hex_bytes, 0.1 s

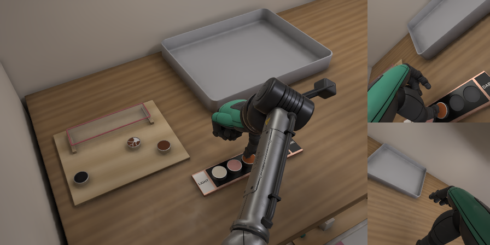R 384 239 500, 0 100 0, -29 0 96, 96, tips 15 -12 123, 21 106 124, 4 106 125, -13 107 122, -28 104 102. L 90 523 448, 0 100 -1, 45 0 -90, 22, tips 15 -22 124, 15 -72 125, 6 -44 72, -10 -40 63, -22 -39 58. Base. Camera 1360, -3 71 70, 100 4 0

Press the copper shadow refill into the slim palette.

8008008008008008000008008008008008008008008008008008008008008008008027F3835800800800C5C800800800800800800800800800800801812800800800800800800
